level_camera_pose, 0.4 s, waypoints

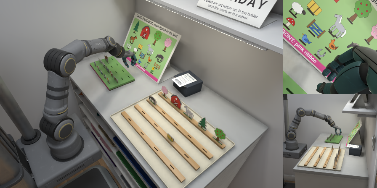R -74 659 956, 9 99 5, 83 -10 55, 14, tips 13 26 105, 17 53 105, 4 53 105. Base. Camera 769, -1 68 73, 100 1 0
R482665489509599505583490555014t500500500i500500500m500500500 B500500500

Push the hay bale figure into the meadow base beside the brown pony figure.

R504665454508600505582490556014
